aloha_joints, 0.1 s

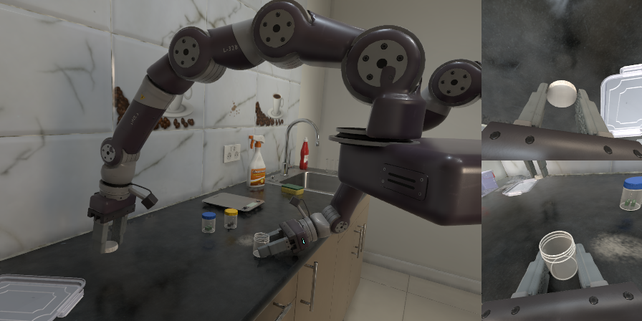R joints -36 88 39 32 -59 -57 -161, 396 252 20, 7 93 -36, 100 -7 0, 41. L joints 55 70 17 55 -1 27 0, 369 637 68, 10 15 -98, -82 57 1, 43. Torso joints 896. Camera -350 494 387, 96 -22 -16, -22 -97 5
[0.965, 1.227, 0.305, 0.961, -0.012, 0.464, 0.004, 0.46, -0.624, 1.540, 0.674, 0.561, -1.029, -0.995, -2.809, 0.43, 0.896]

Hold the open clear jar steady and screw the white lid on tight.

[0.908, 1.042, 0.402, 1.148, -0.020, 0.375, 0.015, 0.35, -0.624, 1.539, 0.675, 0.561, -1.028, -0.994, -2.810, 0.33, 0.896]
